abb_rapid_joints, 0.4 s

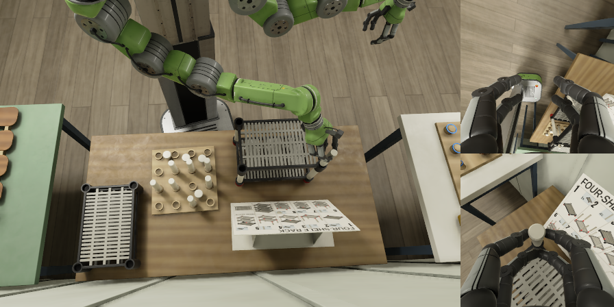R joints -55 41 26 38 146 81 -97, 532 382 322, 47 39 -79, 63 -77 0, 18, tips 19 -17 146, 18 17 146, -18 6 142, -18 -5 142. L joints 86 41 52 10 121 148 -144, 124 738 340, 0 -18 -98, 100 3 0, 51, tips 18 34 147, 18 -34 147, -18 -34 147, -18 33 147. Torso joints 753. Base. Camera 764 -48 1266, -32 11 -94, 27 96 2
T_ROB_R: MoveAbsJ [-55.3,40.9,26.2,37.8,146.5,81.1,-96.6], vmax, fine, tool0;
T_ROB_R: g_MoveTo 18.2;
T_ROB_R: Set_thumb [18.9,-17.0,145.9];
T_ROB_R: Set_index [18.4,17.1,146.1];
T_ROB_R: Set_middle [-18.4,5.5,142.0];
T_ROB_R: Set_ring [-18.4,-4.6,141.8];
T_ROB_L: MoveAbsJ [85.9,41.3,51.7,9.9,120.5,148.4,-144.3], vmax, fine, tool0;
T_ROB_L: g_MoveTo 51.2;
T_ROB_L: Set_thumb [18.4,33.7,146.9];
T_ROB_L: Set_index [18.4,-33.6,146.9];
T_ROB_L: Set_middle [-18.4,-33.7,146.9];
T_ROB_L: Set_ring [-18.4,33.4,146.8];
Set_torso [752.9];
Set_base [0.0,0.0,0.0];

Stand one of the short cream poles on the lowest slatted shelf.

T_ROB_R: MoveAbsJ [-55.2,41.0,24.1,37.3,147.4,78.1,-95.1], vmax, fine, tool0;
T_ROB_R: g_MoveTo 3.4;
T_ROB_R: Set_thumb [18.8,6.0,134.9];
T_ROB_R: Set_index [18.4,-15.9,129.1];
T_ROB_R: Set_middle [-18.4,-14.5,130.8];
T_ROB_R: Set_ring [-18.4,14.4,130.8];
T_ROB_L: g_MoveTo 51.4;
T_ROB_L: Set_thumb [18.4,33.9,146.9];
T_ROB_L: Set_index [18.4,-33.6,147.2];
T_ROB_L: Set_middle [-18.4,-33.6,147.0];
T_ROB_L: Set_ring [-18.4,33.6,146.9];
Set_base [0.0,0.1,0.0];
